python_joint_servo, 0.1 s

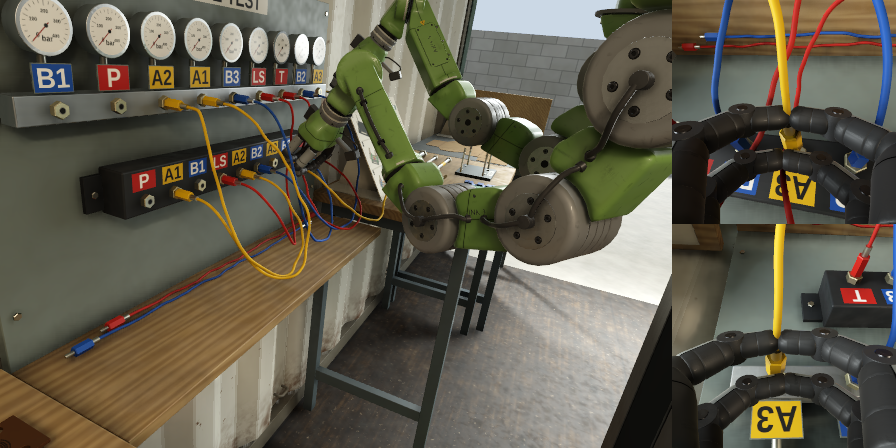R joints 19 25 68 49 139 140 21, 653 -333 352, 56 4 -83, -7 100 0, 0, tips 18 -10 130, 18 3 130, -18 5 133, -18 -5 133. L joints -32 25 33 74 135 116 74, 633 -118 214, 56 -22 -80, 17 97 -16, 0, tips 18 10 130, 18 -4 131, -18 -6 133, -18 5 133. Torso joints 668. Base. Camera 176 708 452, 37 -86 -36, -90 -43 10
right.servo_j([0.325, 0.428, 1.195, 0.849, 2.427, 2.451, 0.370])
right.gripper.move(0.000)
right.move_thumb(0.018, -0.010, 0.130)
right.move_index(0.018, 0.003, 0.130)
right.move_middle(-0.018, 0.005, 0.133)
right.move_ring(-0.018, -0.005, 0.133)
left.servo_j([-0.560, 0.435, 0.569, 1.289, 2.356, 2.033, 1.288])
left.gripper.move(0.000)
left.move_thumb(0.018, 0.010, 0.130)
left.move_index(0.018, -0.004, 0.131)
left.move_middle(-0.018, -0.006, 0.133)
left.move_ring(-0.018, 0.005, 0.133)
torso.move(0.668)
base.move(0.000, 0.000, 0.000)

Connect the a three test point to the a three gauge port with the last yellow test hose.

right.servo_j([0.323, 0.466, 1.203, 0.806, 2.409, 2.476, 0.346])
right.move_thumb(0.018, -0.004, 0.127)
right.move_index(0.018, -0.006, 0.125)
right.move_middle(-0.018, -0.009, 0.125)
right.move_ring(-0.018, 0.009, 0.124)
left.servo_j([-0.559, 0.470, 0.562, 1.279, 2.330, 2.081, 1.258])
left.move_thumb(0.019, 0.006, 0.128)
left.move_index(0.018, 0.001, 0.128)
left.move_middle(-0.018, 0.006, 0.127)
left.move_ring(-0.018, -0.005, 0.128)
torso.move(0.658)
